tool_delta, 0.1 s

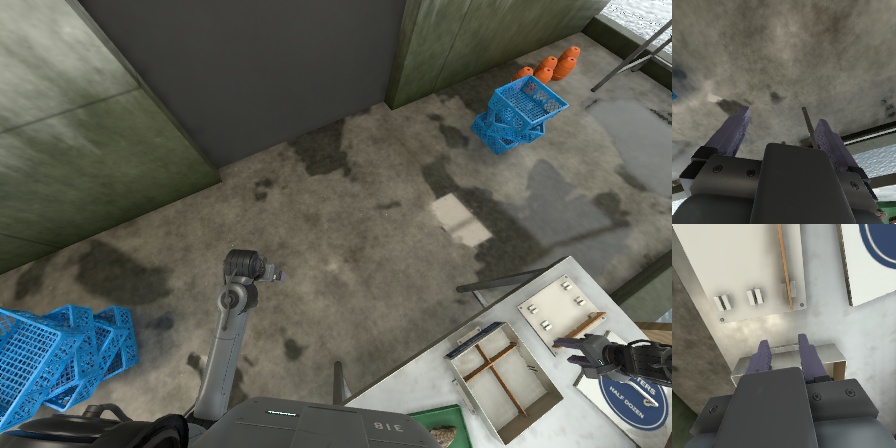R 696 765 -106, 0 100 0, 47 0 -88, 40. L -230 760 112, 0 100 0, 100 0 -10, 94. Base. Camera 869, 0 93 37, 100 0 0

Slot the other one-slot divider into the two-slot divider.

R549510500500500500500 L500500500 B500500500
